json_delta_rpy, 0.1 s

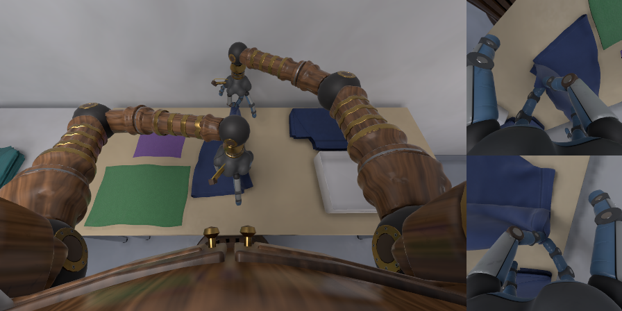R 808 -44 948, 0 0 -100, 74 -68 0, 0, tips 0 -11 173, 115 0 177, 1 9 172, -116 0 177. L 384 -12 1021, 0 1 -100, -12 99 1, 0, tips 0 8 176, 115 0 177, 0 -10 176, -116 0 177. Base. Camera 103 -2 1705, 46 -1 -89, -3 -100 0

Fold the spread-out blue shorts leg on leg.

{"right": {"position": {"x": -0.2, "y": -9.1, "z": 3.1}}, "left": {"position": {"x": 0.2, "y": -12.8, "z": 3.3}, "rotation": {"roll": -0.3, "pitch": 0.1, "yaw": -1.0}}}
